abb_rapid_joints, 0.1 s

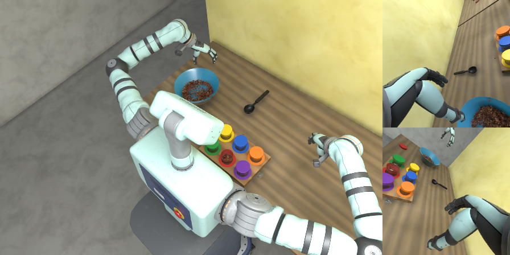R joints 52 88 -38 122 120 -67 11, 424 -245 250, -1 1 -100, 57 82 0, 68, tips 13 -1 105, 18 80 105, 3 80 105. L joints 42 87 -23 99 129 -80 -1, 484 355 273, -1 0 -100, -71 71 1, 67, tips 13 1 105, 18 -80 105, 4 -79 105. Torso joints 283. Base. Camera -173 -407 1292, 30 46 -83, 70 -70 -13
T_ROB_R: MoveAbsJ [52.4,87.8,-37.7,122.4,120.1,-67.3,10.9], vmax, fine, tool0;
T_ROB_R: g_MoveTo 67.8;
T_ROB_R: Set_thumb [12.9,-0.9,104.6];
T_ROB_R: Set_index [17.5,79.5,105.4];
T_ROB_R: Set_middle [3.2,79.5,105.1];
T_ROB_L: MoveAbsJ [42.2,86.7,-23.4,99.3,129.2,-79.5,-0.6], vmax, fine, tool0;
T_ROB_L: g_MoveTo 67.4;
T_ROB_L: Set_thumb [12.7,0.6,104.7];
T_ROB_L: Set_index [18.0,-79.5,105.5];
T_ROB_L: Set_middle [3.5,-79.2,105.3];
Set_torso [283.1];
Set_base [0.0,0.0,0.0];

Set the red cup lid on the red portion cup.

T_ROB_R: MoveAbsJ [52.9,87.9,-37.7,123.4,119.6,-67.4,12.1], vmax, fine, tool0;
T_ROB_R: g_MoveTo 67.5;
T_ROB_R: Set_index [17.5,79.9,105.3];
T_ROB_R: Set_middle [3.2,79.7,105.1];
T_ROB_L: MoveAbsJ [41.0,87.5,-22.7,99.6,129.5,-78.8,-1.5], vmax, fine, tool0;
T_ROB_L: g_MoveTo 67.0;
T_ROB_L: Set_thumb [12.5,0.5,104.7];
T_ROB_L: Set_index [17.9,-79.1,105.4];
T_ROB_L: Set_middle [3.6,-79.4,105.3];
Set_base [-24.1,29.3,-0.1];
